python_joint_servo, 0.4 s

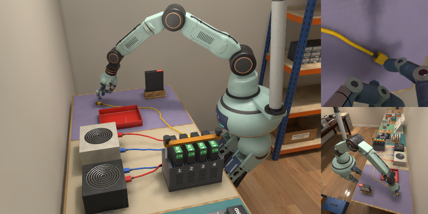R joints 20 44 77 3 29 2, 627 -240 53, 33 -14 -93, 85 -37 36, 36, tips 0 28 103, 21 12 147, -22 12 147. Torso joints 239. Base. Camera 603 1166 757, -18 -85 -49, -98 21 -2
arm.servo_j([0.344, 0.768, 1.339, 0.055, 0.512, 0.039])
arm.gripper.move(0.036)
arm.move_thumb(0.000, 0.028, 0.103)
arm.move_index(0.021, 0.012, 0.147)
arm.move_middle(-0.022, 0.012, 0.147)
torso.move(0.239)
base.move(0.000, 0.000, 0.000)

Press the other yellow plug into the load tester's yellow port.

arm.servo_j([0.309, 0.863, 1.277, -0.087, 0.469, 0.309])
arm.move_middle(-0.022, 0.012, 0.146)
